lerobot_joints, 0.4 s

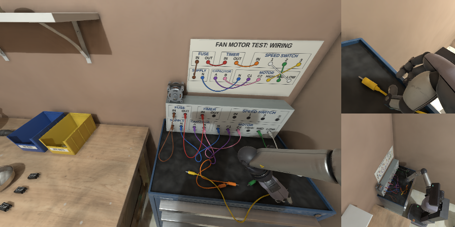R joints 133 44 16 111 95 92 34, 378 -376 998, 22 -52 -82, -92 -39 0, 9, tips 14 24 90, 15 55 92, 5 36 62, -8 34 56. Torso joints 844. Base. Head 6 38. Camera 137 7 1529, 79 8 -61, 10 -100 0
{"j1.pos": 132.9, "j2.pos": 44.1, "j3.pos": 16.3, "j4.pos": 111.3, "j5.pos": 94.6, "j6.pos": 91.5, "j7.pos": 33.9, "grip.pos": 11, "thumb_x.pos": 14.4, "thumb_y.pos": 24.2, "thumb_z.pos": 90.2, "index_x.pos": 14.7, "index_y.pos": 54.9, "index_z.pos": 92.1, "middle_x.pos": 4.8, "middle_y.pos": 36.1, "middle_z.pos": 62.2, "ring_x.pos": -8.3, "ring_y.pos": 34.0, "ring_z.pos": 55.6, "t1.pos": 843.6, "forward.pos": 0.0, "left.pos": 0.0, "turn_left.pos": 0.0, "pan.pos": 5.7, "tilt.pos": 37.9}

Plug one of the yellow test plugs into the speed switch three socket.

{"j1.pos": 130.6, "j2.pos": 44.6, "j3.pos": 15.5, "j4.pos": 107.1, "j5.pos": 92.9, "j6.pos": 89.7, "j7.pos": 31.1, "grip.pos": 11, "thumb_x.pos": 14.1, "thumb_y.pos": 24.0, "thumb_z.pos": 90.2, "index_x.pos": 14.3, "index_y.pos": 54.4, "index_z.pos": 92.6, "middle_x.pos": 4.7, "middle_y.pos": 36.8, "middle_z.pos": 61.7, "ring_x.pos": -8.3, "ring_y.pos": 34.2, "ring_z.pos": 55.2, "t1.pos": 843.6, "forward.pos": 0.1, "left.pos": 0.0, "turn_left.pos": 0.0, "pan.pos": 5.6, "tilt.pos": 37.9}
